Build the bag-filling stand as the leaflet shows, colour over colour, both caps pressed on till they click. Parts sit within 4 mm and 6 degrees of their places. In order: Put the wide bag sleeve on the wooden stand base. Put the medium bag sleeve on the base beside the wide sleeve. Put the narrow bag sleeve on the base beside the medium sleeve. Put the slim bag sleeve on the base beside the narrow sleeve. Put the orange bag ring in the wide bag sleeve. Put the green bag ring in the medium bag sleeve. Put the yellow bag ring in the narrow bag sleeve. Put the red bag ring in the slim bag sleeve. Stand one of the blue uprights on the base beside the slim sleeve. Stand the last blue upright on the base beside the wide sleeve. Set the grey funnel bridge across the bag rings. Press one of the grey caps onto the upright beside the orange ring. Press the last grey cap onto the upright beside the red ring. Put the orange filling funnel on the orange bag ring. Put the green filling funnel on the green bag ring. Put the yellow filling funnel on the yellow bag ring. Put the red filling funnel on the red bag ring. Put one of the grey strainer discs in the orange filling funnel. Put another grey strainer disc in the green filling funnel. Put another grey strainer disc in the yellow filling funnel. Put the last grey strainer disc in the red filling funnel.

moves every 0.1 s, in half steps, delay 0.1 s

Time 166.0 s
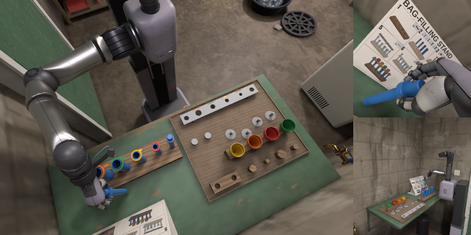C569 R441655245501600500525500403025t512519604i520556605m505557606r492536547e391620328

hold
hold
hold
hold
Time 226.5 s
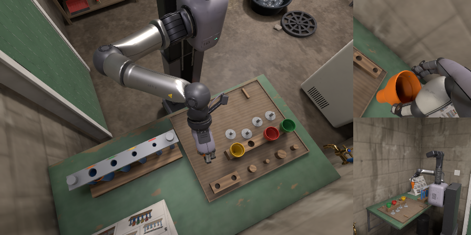C569 R517644278500600500522500402051t512507605i520571605m505571605r492536547e448610338

R358470470500536502500
R356480470498536502500
R355488472498536502500
R353492473500536502500
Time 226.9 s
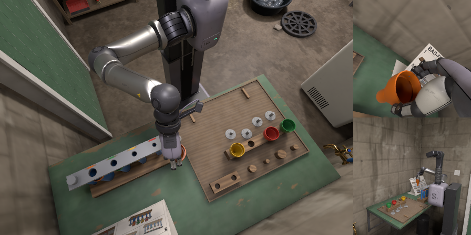C569 R493639273500600500502500400051t512507605i520571605m505571605r492536547e439618344

R353494475500536502500
R353494475500536502500
R353494475498536502500
R352494477498538502500
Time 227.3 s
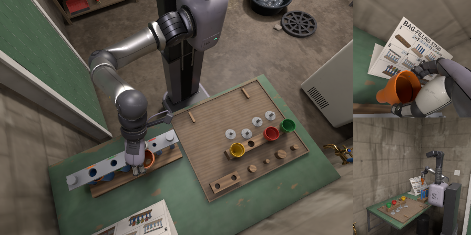C569 R466638268500600500480500402051t512507605i520571605m505571605r492536547e434627349

R352494477498538502500
R352494479500538502500
R352494479500536502500
R357494482500534500500
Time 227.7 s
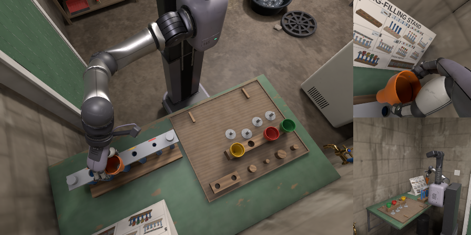C569 R442637265500600500460500408051t512507605i520571605m505571605r492536547e434630350

R372500485498530502500
R395506488498526502500
R426520491498520502500
R454530496
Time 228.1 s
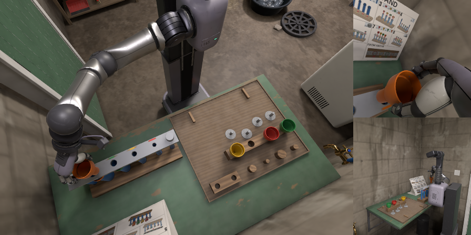C569 R425638263500600500448500415051t512507605i520571605m505571605r492536547e434629350

R477526499
hold
hold
hold
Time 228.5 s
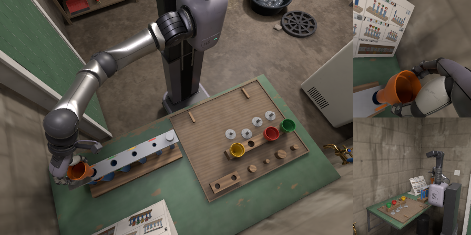C569 R420642262500600500445500417051t512507605i520571605m505571605r492536547e433630350

hold
hold
hold
R504498499
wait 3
